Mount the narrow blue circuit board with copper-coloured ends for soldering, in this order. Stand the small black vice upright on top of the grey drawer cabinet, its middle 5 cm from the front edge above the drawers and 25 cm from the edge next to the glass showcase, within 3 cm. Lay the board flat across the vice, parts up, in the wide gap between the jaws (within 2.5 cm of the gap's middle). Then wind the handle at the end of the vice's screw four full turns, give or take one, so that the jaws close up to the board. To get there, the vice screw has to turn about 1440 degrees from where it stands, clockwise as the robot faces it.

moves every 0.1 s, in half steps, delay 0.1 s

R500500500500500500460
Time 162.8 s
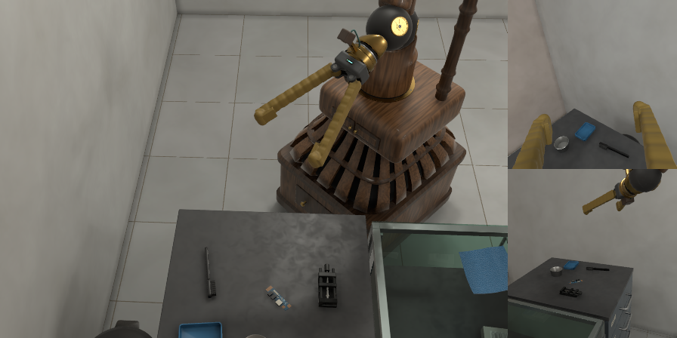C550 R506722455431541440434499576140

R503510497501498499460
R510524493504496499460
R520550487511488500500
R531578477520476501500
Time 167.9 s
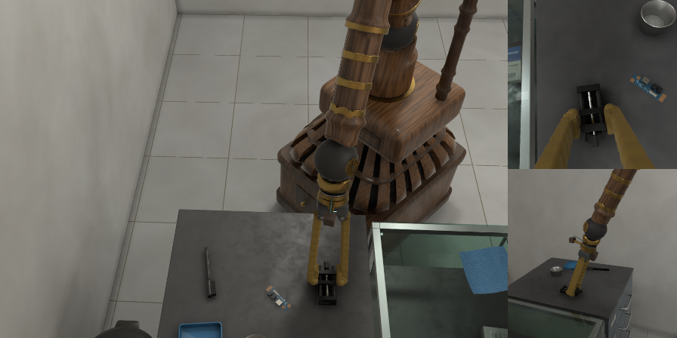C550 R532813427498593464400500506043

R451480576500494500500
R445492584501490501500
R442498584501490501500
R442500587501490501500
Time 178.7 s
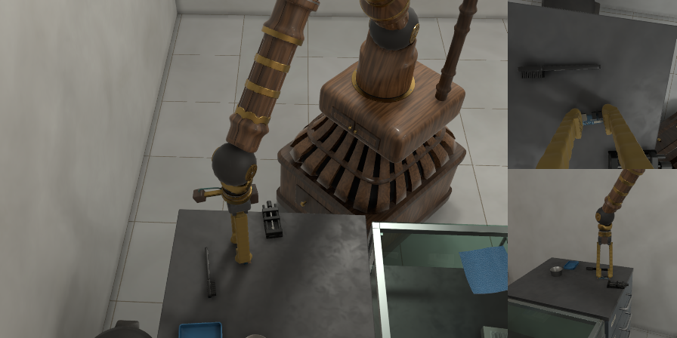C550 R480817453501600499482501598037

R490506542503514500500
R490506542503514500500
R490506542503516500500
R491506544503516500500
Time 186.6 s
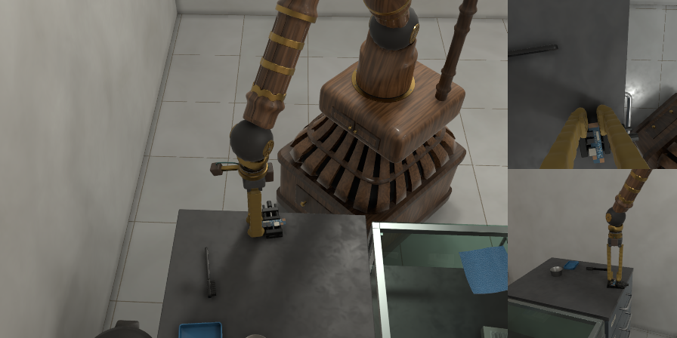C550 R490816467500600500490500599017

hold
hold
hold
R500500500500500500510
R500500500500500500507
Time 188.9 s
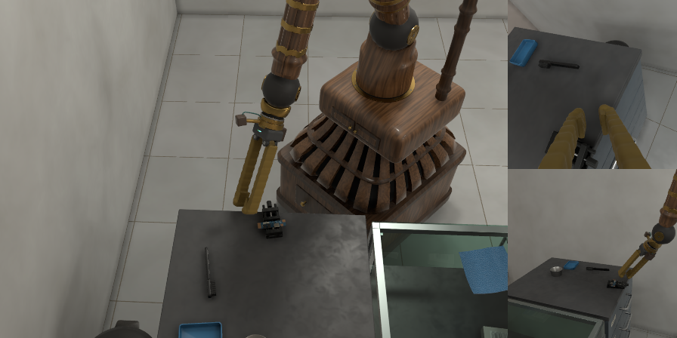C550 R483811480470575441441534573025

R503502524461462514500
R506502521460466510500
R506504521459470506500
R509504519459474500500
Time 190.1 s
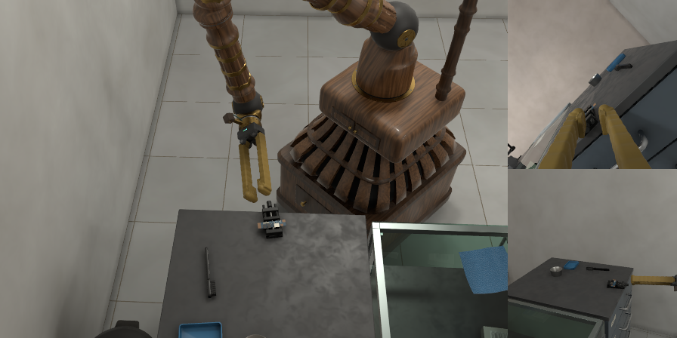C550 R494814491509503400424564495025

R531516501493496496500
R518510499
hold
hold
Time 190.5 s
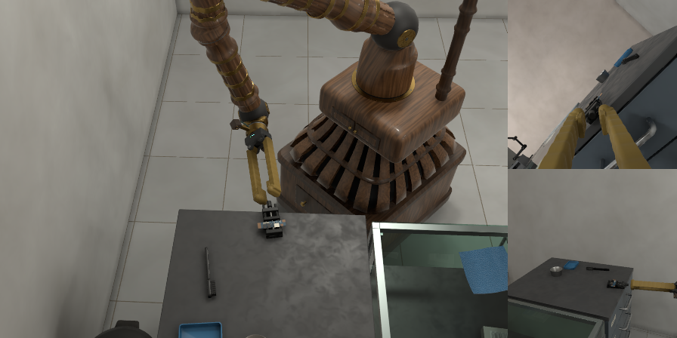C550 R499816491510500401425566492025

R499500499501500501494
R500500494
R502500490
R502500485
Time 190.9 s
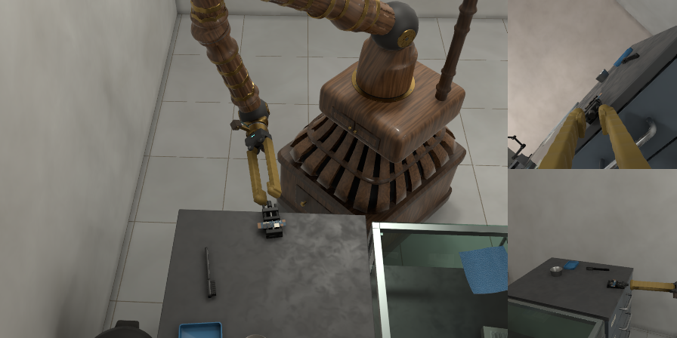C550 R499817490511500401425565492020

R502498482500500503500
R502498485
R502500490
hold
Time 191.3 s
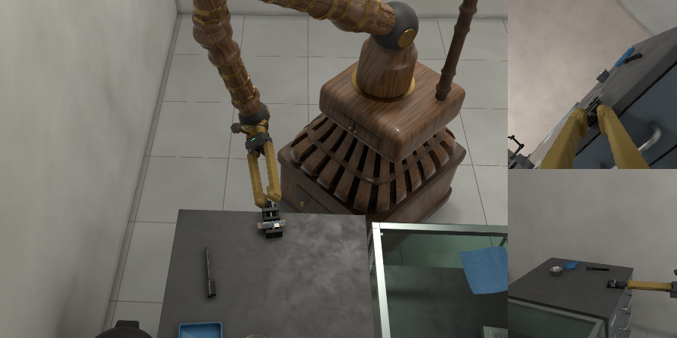C550 R499816487511500401424564492019

R500500500500500497500
R500498500502500485500
R500498500504500469500
R500500500506500454500
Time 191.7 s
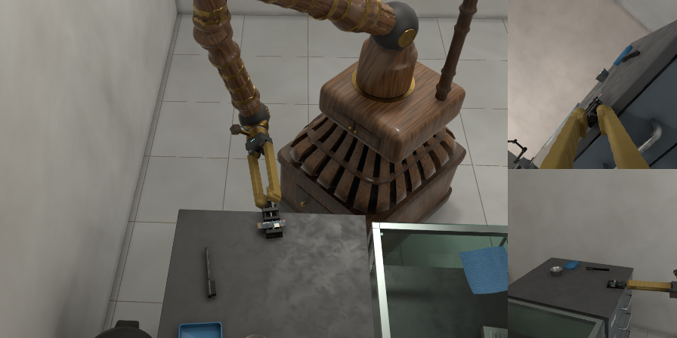C550 R499816487511500401432573493019

R499500501506500442500
R500500503506500439500
R501500501506500442500
R501498499504500463500
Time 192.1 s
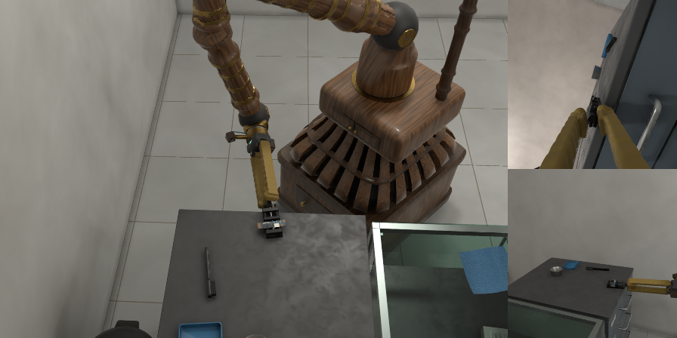C550 R499817487511500401470595497019

R500498500502500487500
R500500500
hold
R500500500500500500491
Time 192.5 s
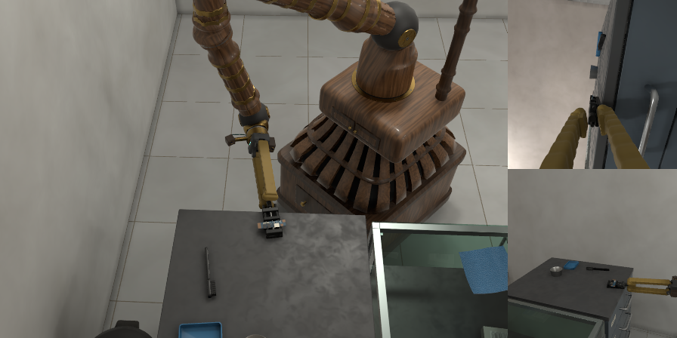C550 R499816487511500401475597497019

hold
hold
hold
hold
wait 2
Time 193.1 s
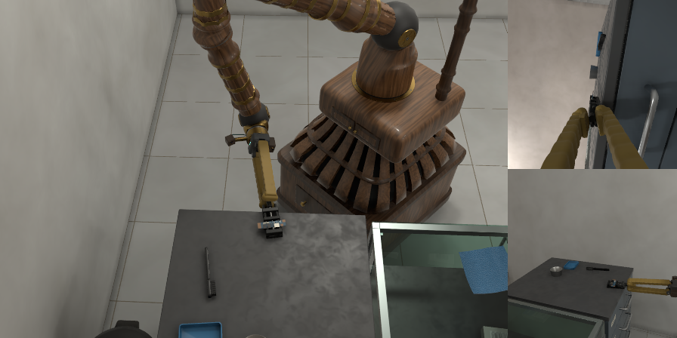C550 R499816487511500401475597497012

hold
R500500500504500463500
R500500500510500425500
R500500500510500411500
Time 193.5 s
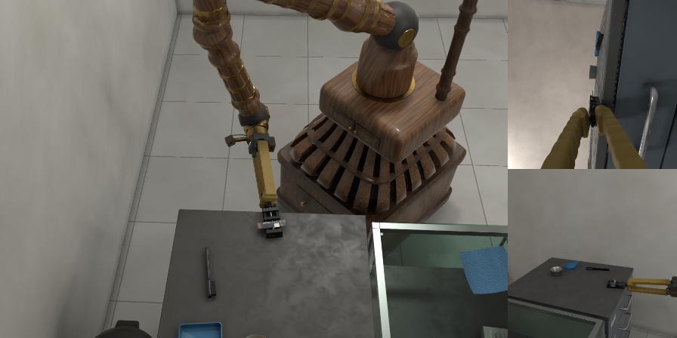C550 R499816487511500401494600499012

R500500500510500411500
R500498500510500411500
R500498500510500411500
R500498500510500411500
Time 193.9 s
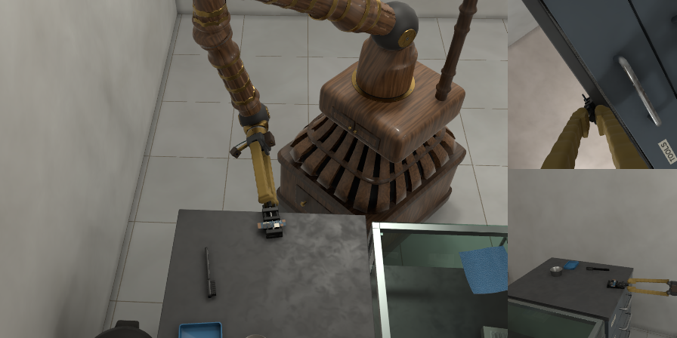C550 R499816487511500401557582506012

R500500500512500410500
R500500500512500410500
R500498500510500411500
R500498500510500411500
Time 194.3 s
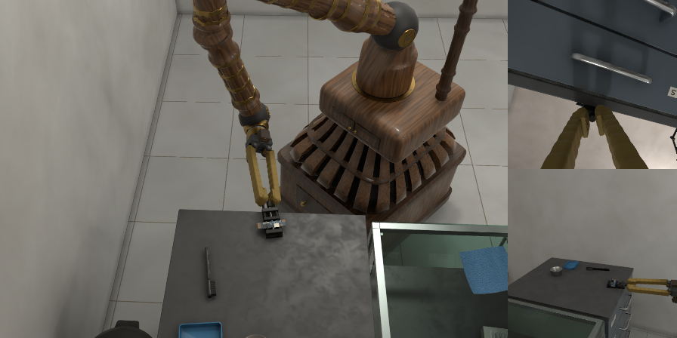C550 R499817487511500401596527510012

R500500500510500411500
R500500500510500411500
R500498500510500411500
R500498500510500411500
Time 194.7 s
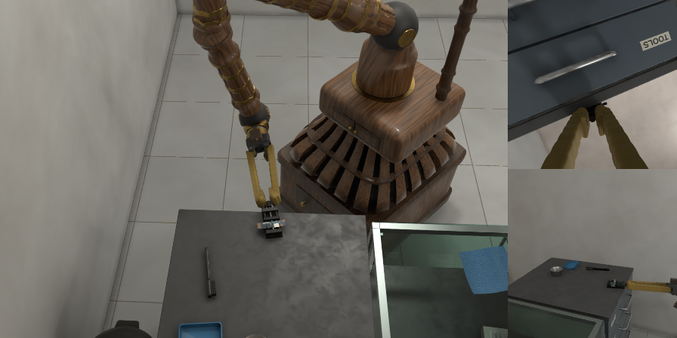C550 R499817487510500401591461510012

R500498500510500411500
R500500500509498410500
R500500500509500410500
R500500500510500411500
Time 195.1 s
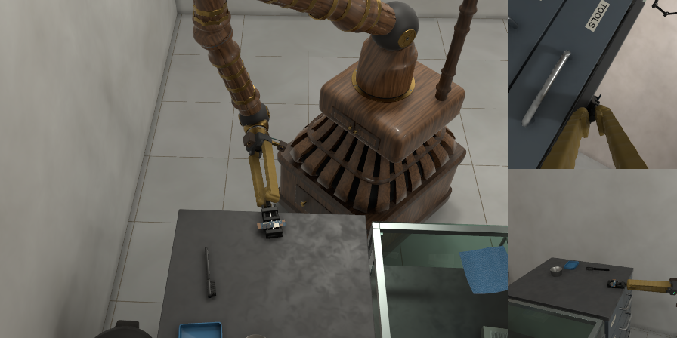C550 R499817487511500401546412505012

R500498500510500411500
R500498500510500411500
R501500501510500411500
R501500501510500411500
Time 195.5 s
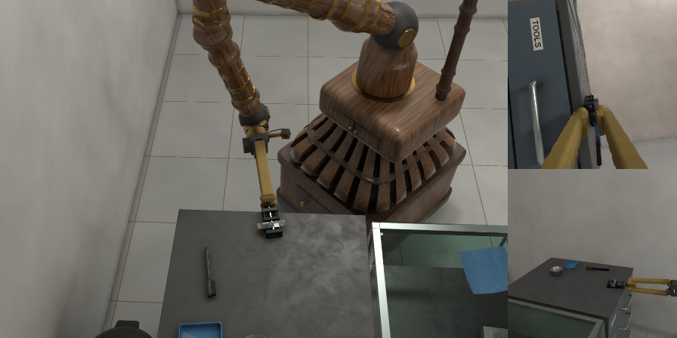C550 R499816487510500401481402498012

R500500500512500410500
R500500500512500410500
R500500500510500411500
R500500500509500410500
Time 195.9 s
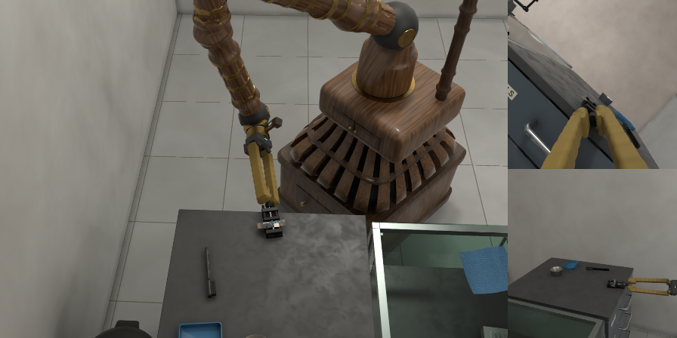C550 R499816487511501401424436491012

R500500500509500410500
R501500499510500411500
R501500499510500420500
R500502500507500452500
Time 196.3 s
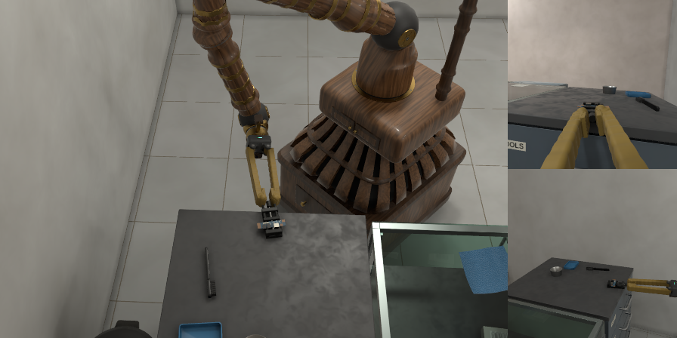C550 R499816487511500401401497489012

R500502500502500485500
R500500500
hold
R500500500501500501507
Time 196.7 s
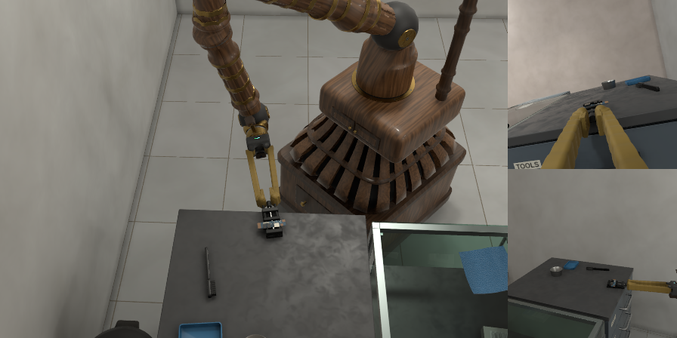C550 R499816487511500401401512489012

hold
hold
hold
hold
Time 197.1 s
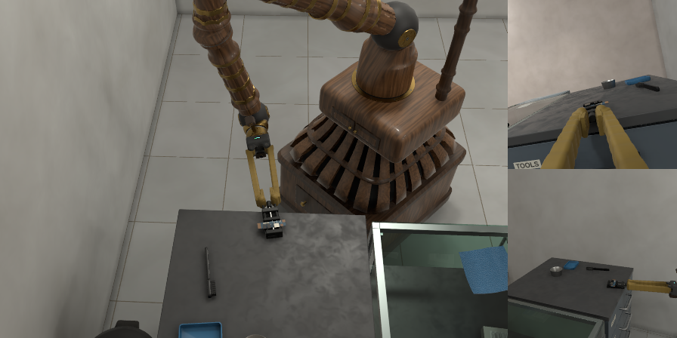C550 R499816487511500401401511489019

hold
R500500500498500507500
R500500500494500538500
R500500500490500572500
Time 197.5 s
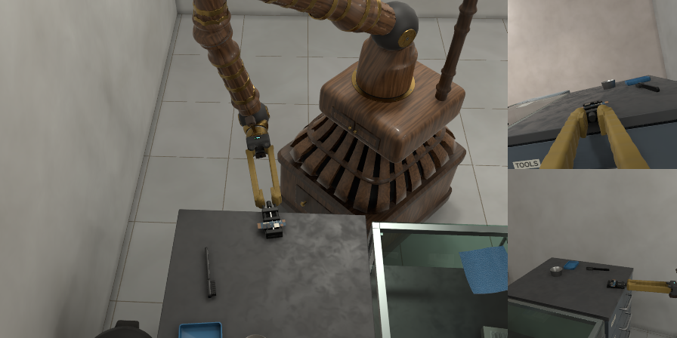C550 R499817487511500401401505489019

R500500500490500586500
R500498500490500586500
R500498500490500586500
R500500500490500586500
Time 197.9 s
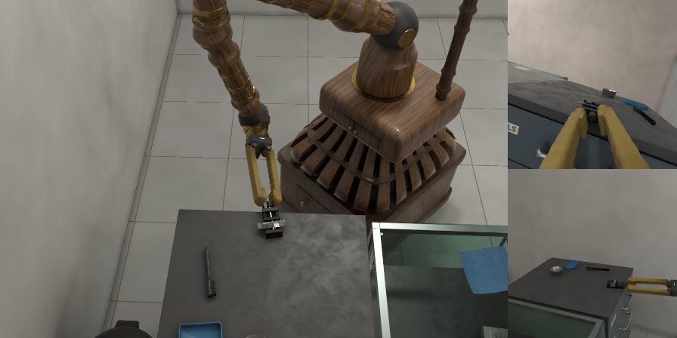C550 R499816487511500401417445491019

R500500500490500586500
R501500501490500586500
R501500501490500586500
R500498500490500586500
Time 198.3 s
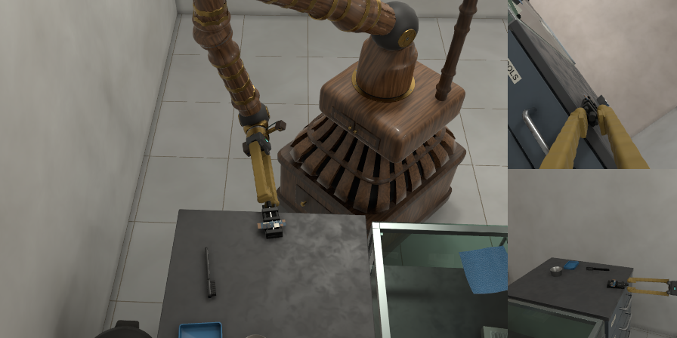C550 R499817487511500401467406496019

R500498500490500586500
R500500500490500586500
R500500500490500586500
R500500500490500586500
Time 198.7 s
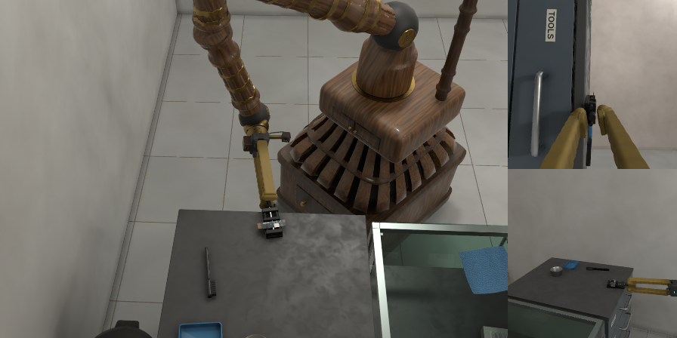C550 R499816487511500401531405503019

R500500500490500586500
R500500500491500585500
R500498500491500585500
R500498500490500586500
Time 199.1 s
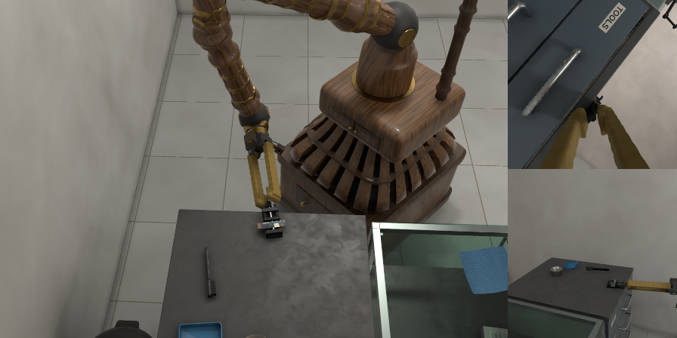C550 R499817487511500401582444509019

R500500500490500586500
R500500500490500586500
R500498500490500586500
R500498500490500586500
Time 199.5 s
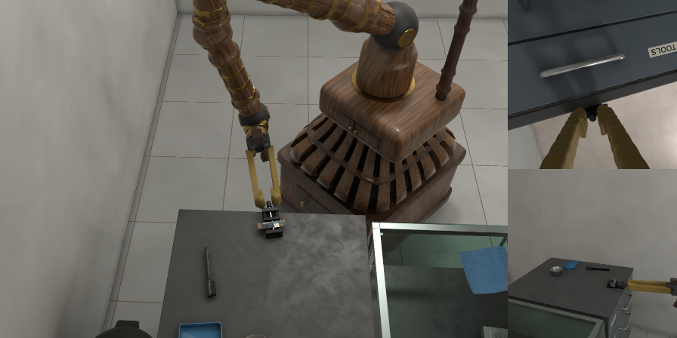C550 R499816487511500401599506511019

R500500500490500586500
R500500500490500586500
R500500500490500586500
R501500501490500586500
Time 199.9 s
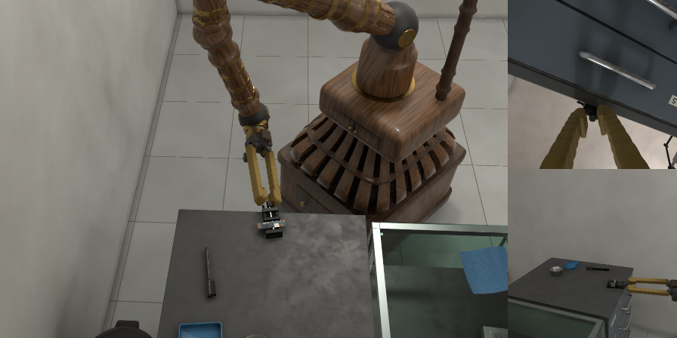C550 R499816487511500401575565508019

R501500501490500586500
R500498500490500586500
R500498500490500572500
R500500500494500538500
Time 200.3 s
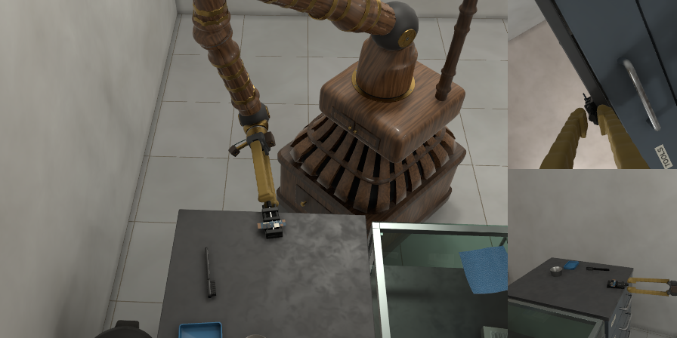C550 R499816487511500401521598503019

hold
hold
R500498500500500500491
hold
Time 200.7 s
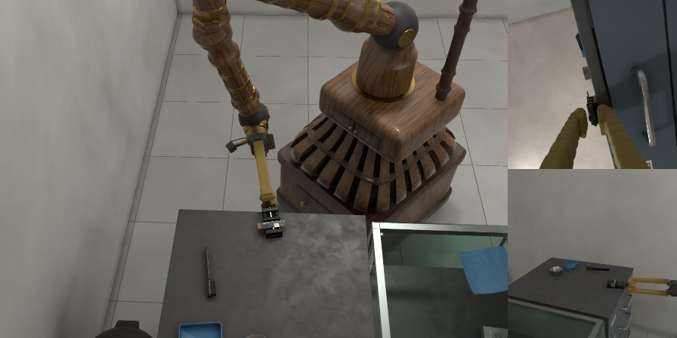C550 R499816487511500401511599501019

hold
hold
hold
hold
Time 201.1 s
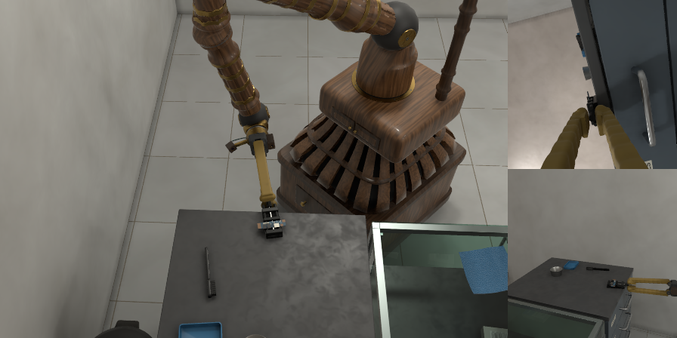C550 R499816487511500401511599501012

R500500500500500497500
R500500500504500472500
R500500500508500438500
R501500499511500418500
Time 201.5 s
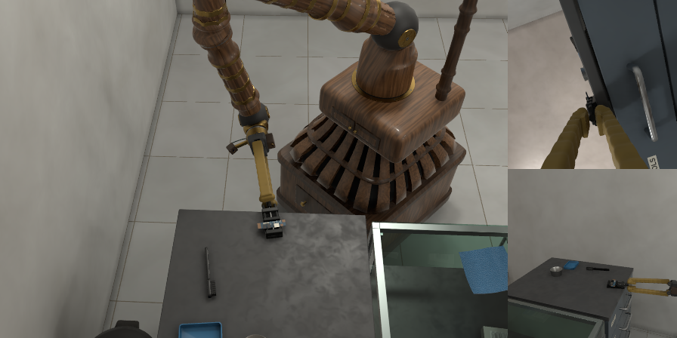C550 R499816487511500401534594504012

R501498499510500414500
R500498500510500414500
R500500500510500414500
R500500500510500414500
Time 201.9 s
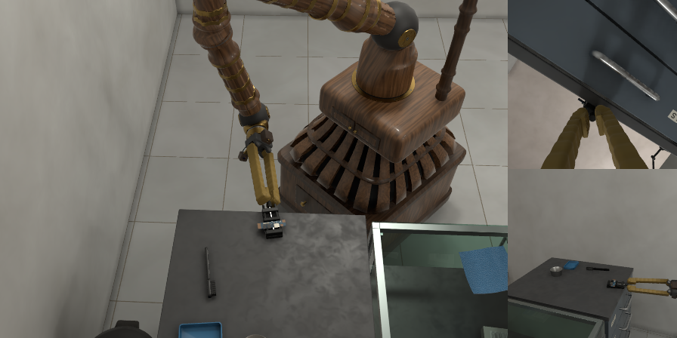C550 R499816487511500401584554509012

R500498500510500414500
R500498500510500414500
R500500500510500414500
R500500500510500414500
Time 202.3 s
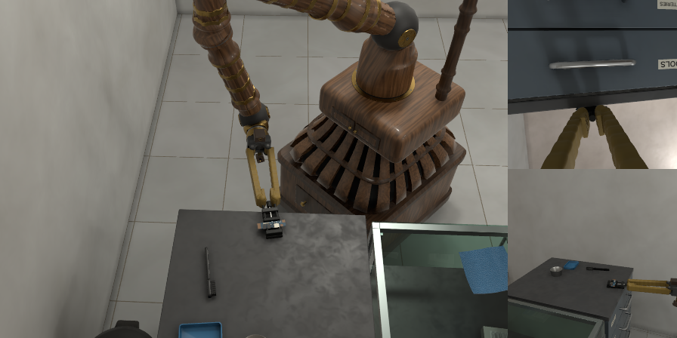C550 R499816487511500401599492511012

R500498500510500414500
R500498500510500414500
R500500500510500414500
R500500500510500414500
